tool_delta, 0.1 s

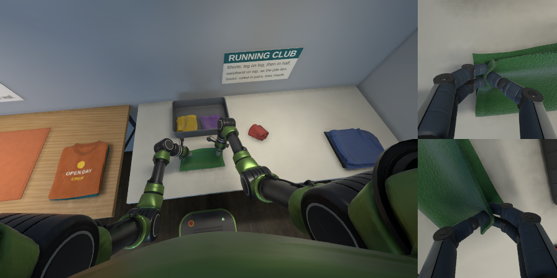R 65 922 433, -2 99 15, 29 -14 95, 0, tips 0 -5 140, 12 8 144, -12 8 145. L -154 924 401, -3 96 28, 99 6 -8, 0, tips 0 7 141, 12 -8 144, -12 -8 144. Base. Camera 1775, 0 88 48, 100 0 0

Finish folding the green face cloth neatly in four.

R502507512505498498500t500520488i500481491m500480490 L505499511499497497500t500479487i500519490m500519490 B500500500
